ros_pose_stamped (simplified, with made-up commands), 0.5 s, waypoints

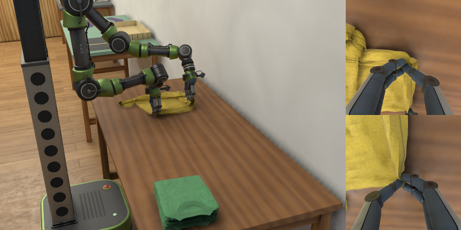R 412 -118 37, 0 0 -100, 13 -99 0, 0, tips 0 -9 146, 12 5 147, -12 5 147. L 624 -69 59, 0 0 -100, 3 -100 0, 0, tips 0 6 146, 12 -5 148, -12 -4 148. Base. Camera -51 -1871 876, 27 86 -43, 95 -31 -3
right_pose: {position: {x: 0.4125, y: -0.1181, z: 0.0370}, orientation: {x: -0.998, y: -0.067, z: 0.000, w: 0.001}}
right_gripper: {position: 0.0000}
right_thumb: {thumb_x: 0.0000, thumb_y: -0.0089, thumb_z: 0.1457}
right_index: {index_x: 0.0115, index_y: 0.0045, index_z: 0.1465}
right_middle: {middle_x: -0.0115, middle_y: 0.0047, middle_z: 0.1465}
left_pose: {position: {x: 0.6243, y: -0.0688, z: 0.0594}, orientation: {x: 1.000, y: 0.014, z: 0.000, w: 0.002}}
left_gripper: {position: 0.0000}
left_thumb: {thumb_x: 0.0000, thumb_y: 0.0061, thumb_z: 0.1463}
left_index: {index_x: 0.0115, index_y: -0.0045, index_z: 0.1480}
left_middle: {middle_x: -0.0115, middle_y: -0.0040, middle_z: 0.1477}
base: {forward: 0.0000, left: 0.0000, turn_left: 0.000}

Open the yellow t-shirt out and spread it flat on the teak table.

right_pose: {position: {x: 0.3195, y: -0.1453, z: 0.0533}, orientation: {x: -1.000, y: 0.004, z: 0.001, w: 0.003}}
right_thumb: {thumb_x: 0.0000, thumb_y: 0.0062, thumb_z: 0.1385}
right_index: {index_x: 0.0115, index_y: -0.0064, index_z: 0.1418}
right_middle: {middle_x: -0.0115, middle_y: -0.0056, middle_z: 0.1415}
left_pose: {position: {x: 0.6345, y: -0.1467, z: 0.0533}, orientation: {x: 0.998, y: -0.003, z: 0.053, w: 0.046}}
left_gripper: {position: 0.0005}
left_thumb: {thumb_x: 0.0000, thumb_y: -0.0109, thumb_z: 0.1377}
left_index: {index_x: 0.0115, index_y: 0.0105, index_z: 0.1414}
left_middle: {middle_x: -0.0115, middle_y: 0.0097, middle_z: 0.1410}
base: {forward: 0.0000, left: -0.0002, turn_left: 0.000}
